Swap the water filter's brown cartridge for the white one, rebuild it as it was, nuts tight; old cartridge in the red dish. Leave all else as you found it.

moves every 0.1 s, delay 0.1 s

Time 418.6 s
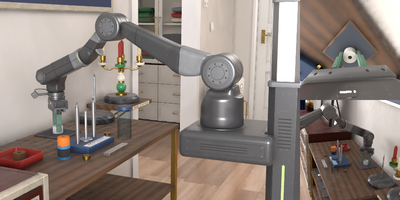C510 R402612700501600500455501589040e470503652

hold
R501500499500500500500
hold
hold
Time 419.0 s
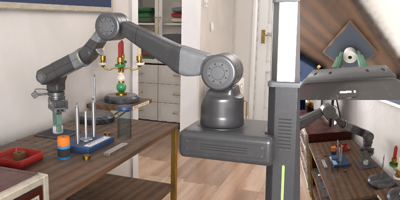C510 R402612700500600500455500589040e470502652

hold
R502488498
R504476495
R511467487
R519465479
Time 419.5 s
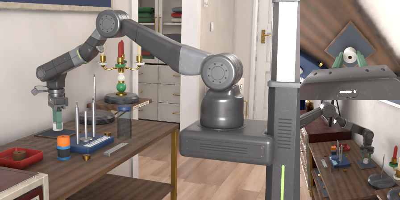C510 R402607699500600500455500589040e472498651

R523465473
R526467469
R527470467
R528471466
